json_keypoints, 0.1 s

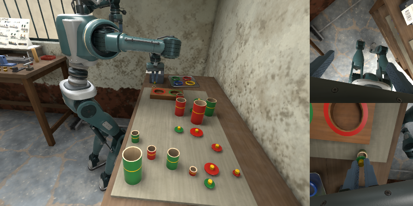R 382 -206 898, -1 -1 -100, -90 43 0, 12. L 313 163 1160, 0 0 -100, 0 -100 0, 110. Base. Camera -278 -989 1321, 56 65 -51, 77 -63 4
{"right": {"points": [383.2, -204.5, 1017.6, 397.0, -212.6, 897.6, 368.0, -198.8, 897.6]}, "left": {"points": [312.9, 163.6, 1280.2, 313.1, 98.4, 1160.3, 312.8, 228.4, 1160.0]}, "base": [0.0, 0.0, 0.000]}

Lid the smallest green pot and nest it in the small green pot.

{"right": {"points": [379.8, -205.7, 1013.6, 388.1, -211.3, 893.6, 370.1, -202.7, 893.6]}, "left": {"points": [312.9, 163.5, 1280.2, 313.1, 98.3, 1160.3, 312.7, 228.3, 1160.1]}, "base": [-0.1, 0.0, 0.000]}
